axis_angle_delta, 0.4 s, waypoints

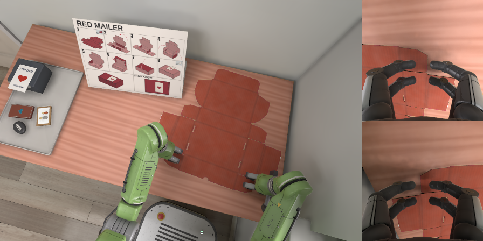R 432 -196 27, 0 14 -99, 0 99 14, 25, tips 18 -20 131, 18 20 131, -18 20 131, -18 -20 131. L 428 168 31, 0 -14 -99, -1 99 -14, 25, tips 18 20 130, 18 -20 131, -18 -20 131, -18 20 131. Base. Camera 304 70 981, 28 9 -96, 34 -94 1

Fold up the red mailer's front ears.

right position: 0.0 0.0 -0.2; gripper: 2.5; thumb: 0.0 0.0 0.0; index: 0.0 0.0 0.0; middle: 0.0 0.0 0.0; ring: 0.0 0.0 0.0
left position: 0.0 0.1 -0.6; rotation: 0.24 -0.82 -0.53 0.1; gripper: 2.5; thumb: 0.0 0.0 0.0; index: 0.0 0.0 0.0; middle: 0.0 0.0 0.0; ring: 0.0 0.0 0.0
base: 0.0 0.0 0.0
